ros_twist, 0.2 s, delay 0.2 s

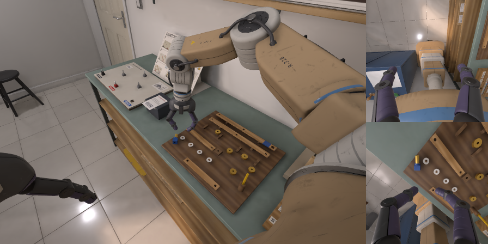R 473 -384 140, 1 0 -100, -73 -68 -1, 36, tips 0 -27 146, 0 26 147. L 281 48 351, -1 0 -100, 0 -100 0, 126, tips 0 75 146, 0 -74 147. Base. Head -40 42. Camera 79 -56 636, 57 -48 -67, -64 -77 0

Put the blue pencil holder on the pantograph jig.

right_twist: {linear: {x: 0.020, y: -0.004, z: -0.011}, angular: {x: 0.00, y: 0.01, z: 0.00}}
right_gripper: {position: 0.036}
right_thumb: {thumb_x: 0.000, thumb_y: 0.000, thumb_z: 0.000}
right_index: {index_x: 0.000, index_y: 0.000, index_z: 0.000}
left_twist: {linear: {x: 0.023, y: -0.005, z: -0.005}, angular: {x: 0.00, y: 0.01, z: 0.00}}
left_gripper: {position: 0.126}
left_thumb: {thumb_x: 0.000, thumb_y: 0.000, thumb_z: 0.000}
left_index: {index_x: 0.000, index_y: 0.000, index_z: 0.000}
cmd_vel: {linear: {x: 0.109, y: -0.003}, angular: {z: 0.01}}
head: {pan: 0.00, tilt: 0.00}
